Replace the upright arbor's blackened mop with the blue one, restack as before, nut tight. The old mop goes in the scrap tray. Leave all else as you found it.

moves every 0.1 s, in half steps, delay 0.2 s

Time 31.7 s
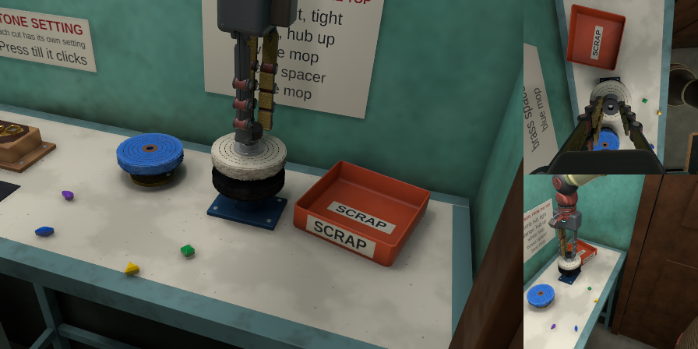C533 R499571385499600499476499403031e451450306

R499496496502386498500
R499496496502386500500
R499496496502386500500
R499496496502386500500
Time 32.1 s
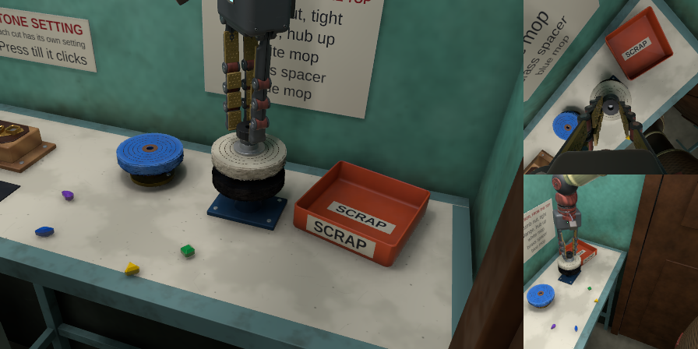C533 R499570385500600499553499415031e451449306

R499496496502386500500
R499496496502386500500
R499496496502386500500
R499496496502386498500
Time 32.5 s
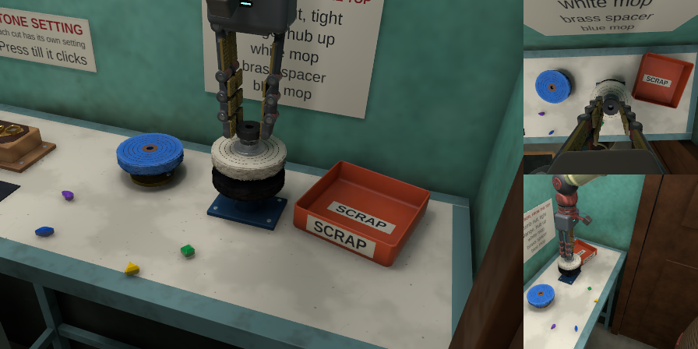C533 R499570385500600500598500479031e451449306

R499496496502386498500
R499496496502384498500
R499496496502384498500
R499496496502386498500
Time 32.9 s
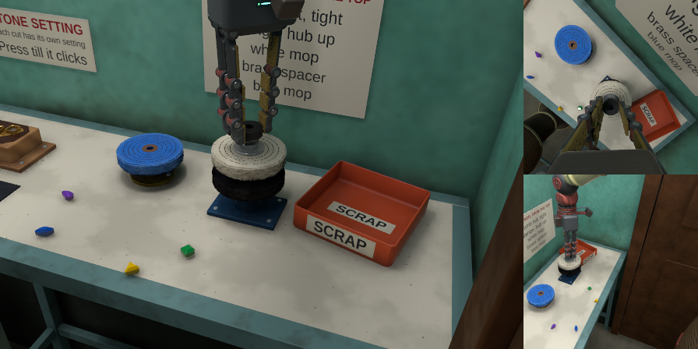C533 R499570385500600500583500556031e451449306

R499496496502386498500
R499496496502390498512
R499496496504412497500
R499496496504440499500
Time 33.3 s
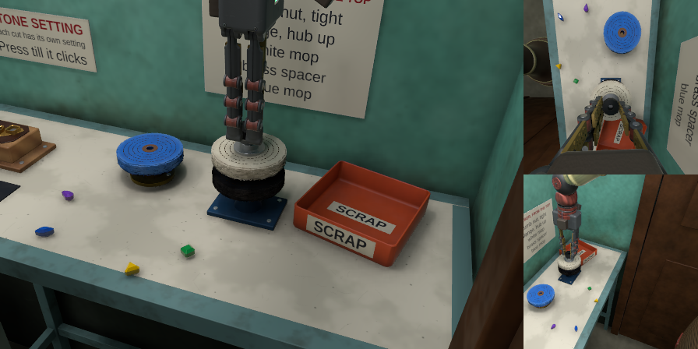C533 R499570385499600499518501598031e451450306

R499496496502468500500
hold
hold
hold
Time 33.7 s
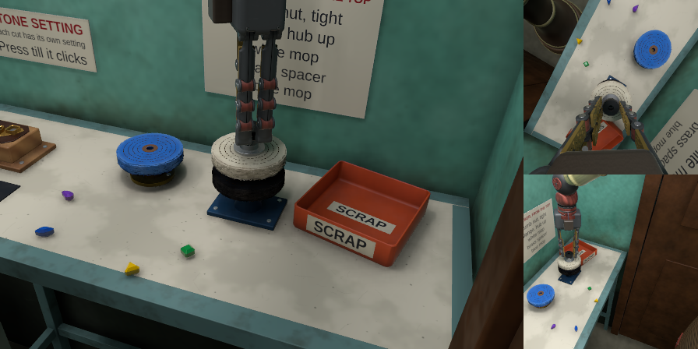C533 R499570385500600499471500596038e451450306

hold
hold
R502496498502544500500
R502496498500588500500
R499496496500612502500
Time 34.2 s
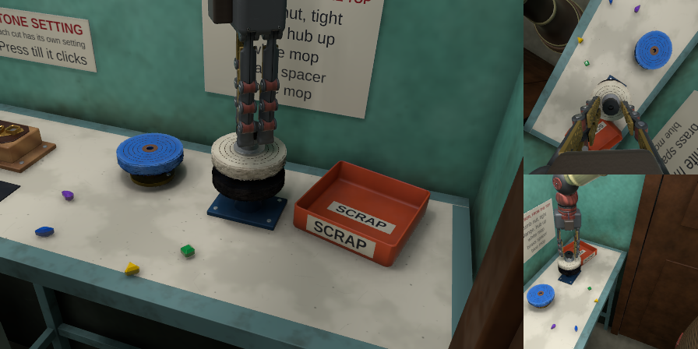C533 R499570385500600500470500596044e451449306

R500496498500614502500
R501496496500616502500
R502496498500614500500
R499496496500614500500
